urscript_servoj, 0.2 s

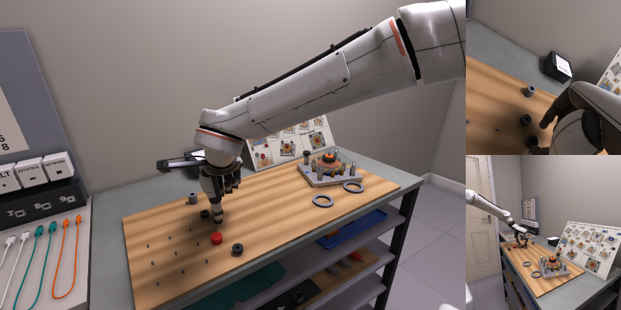R joints -21 10 105 -55 55 61, 644 124 858, 0 -1 -100, 86 -50 1, 20, tips 22 38 177, 22 96 178, 9 62 105, -14 57 94, -30 56 85. Torso joints 332. Base. Camera 187 414 1257, 71 -56 -42, -65 -76 -8
servoj([-0.3652, 0.1814, 1.8409, -0.9674, 0.9514, 1.0623])
rq_move(218)
set_thumb([0.022, 0.038, 0.177])
set_index([0.022, 0.096, 0.178])
set_middle([0.009, 0.062, 0.105])
set_ring([-0.014, 0.057, 0.094])
set_little([-0.030, 0.056, 0.085])
set_torso([0.332])
set_base([0.000, 0.000, 0.0000])

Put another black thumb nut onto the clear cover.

servoj([-0.3656, 0.1868, 1.8491, -0.9634, 0.9327, 1.0797])
set_index([0.022, 0.095, 0.178])
set_little([-0.030, 0.055, 0.085])
set_base([0.000, 0.000, 0.0002])
